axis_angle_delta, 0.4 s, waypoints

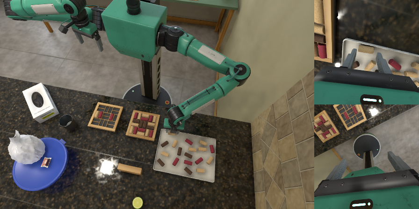R 355 -98 435, 0 0 -100, -10 -99 0, 110. L 491 406 50, 2 0 -100, -23 97 0, 53. Base. Camera 886 453 1049, -47 -17 -87, -36 93 0

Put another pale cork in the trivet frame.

right position: 0.0 0.0 0.0; rotation: 0.89 0.42 -0.16 0.1
left position: -0.1 -0.2 -2.0; rotation: -0.26 0.65 0.71 0.1
base: 0.0 0.0 0.0
